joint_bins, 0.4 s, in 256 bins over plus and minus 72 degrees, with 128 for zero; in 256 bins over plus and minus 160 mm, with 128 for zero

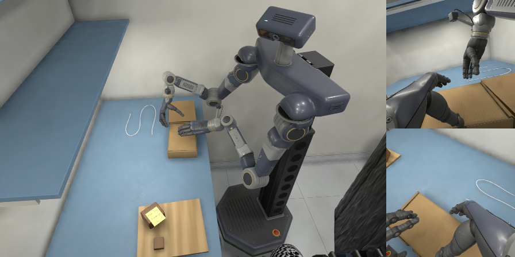R joints 48 41 -36 87 47 -110 15, 461 -277 117, -45 38 -81, 88 1 -48, 96, tips 16 -12 123, 21 95 127, 4 106 125, -12 107 121, -28 103 103. L joints -9 21 -71 97 -39 -69 93, 390 -185 102, 38 -48 -79, -90 -2 -43, 94, tips 15 3 125, 21 -105 125, 4 -106 126, -12 -107 122, -28 -105 102. Torso joints 635. Base. Camera 576 809 1026, -15 -73 -67, -97 23 -3

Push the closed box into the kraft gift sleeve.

155 111 123 159 109 137 106 254 128 128 128 128 132 127 128 128 128 128 128 128 128 128 128 177 104 143 142 198 157 57 255 128 131 127 128 128 128 128 128 128 128 128 128 128 128 128 128 128 128 128
